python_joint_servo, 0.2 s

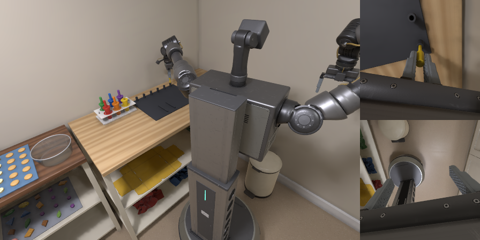R joints -31 140 54 119 -75 40 160, 427 -310 271, 0 0 -100, 0 -100 0, 110. L joints -57 129 -3 46 -46 58 53, 458 768 106, 0 -1 -100, 63 78 -1, 15. Torso joints 685. Base. Camera -635 -289 754, 60 54 -59, 63 -77 -7
right.servo_j([-0.546, 2.448, 0.945, 2.069, -1.317, 0.700, 2.790])
right.gripper.move(0.110)
left.servo_j([-0.990, 2.254, -0.057, 0.796, -0.797, 1.018, 0.925])
left.gripper.move(0.015)
torso.move(0.685)
base.move(0.000, 0.000, 0.000)

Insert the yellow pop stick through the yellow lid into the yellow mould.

right.servo_j([-0.545, 2.447, 0.944, 2.070, -1.317, 0.699, 2.789])
left.servo_j([-0.956, 2.274, -0.094, 0.787, -0.816, 1.055, 0.909])
left.gripper.move(0.009)
